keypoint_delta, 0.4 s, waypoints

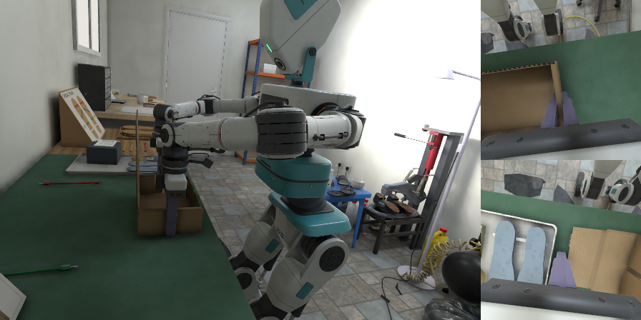R -278 409 1064, -1 100 3, 33 3 -94, 0. L -141 404 666, -1 100 0, 33 0 -94, 9. Base. Camera 422, 3 27 96, 99 -12 0

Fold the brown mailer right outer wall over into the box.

R503504492501500500501499500 L500504498501500506503500497 B500500500
